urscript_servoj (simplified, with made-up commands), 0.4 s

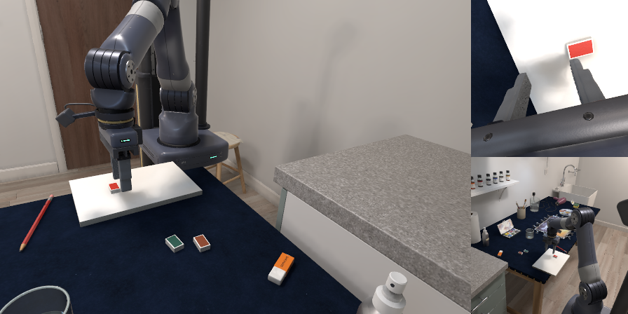R joints 38 36 79 0 64 51, 443 -294 839, 0 0 -100, -100 -3 0, 50. Torso joints 368. Camera 998 -402 1137, -74 54 -40, 56 83 8
servoj([0.6561, 0.6324, 1.3844, 0.0014, 1.1201, 0.8852])
rq_move(139)
set_torso([0.368])

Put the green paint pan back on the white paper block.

servoj([0.5240, 0.7791, 1.1133, -0.0007, 1.2472, 0.9697])
rq_move(132)
